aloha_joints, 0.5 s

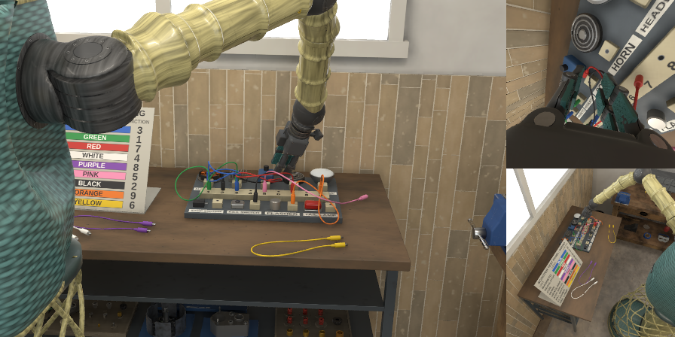R joints 112 36 15 79 8 -21 33, 897 -419 101, 39 35 -85, -84 -23 -48, 32. Torso joints 843. Base. Camera -933 -658 775, 92 16 -35, 18 -98 2
[1.957, 0.634, 0.266, 1.380, 0.133, -0.367, 0.572, 0.29, 0.843, 0.000, 0.000, 0.000]

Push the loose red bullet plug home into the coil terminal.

[1.822, 0.577, 0.300, 1.100, 0.234, -0.797, 0.731, 0.15, 0.843, 0.000, 0.000, 0.000]
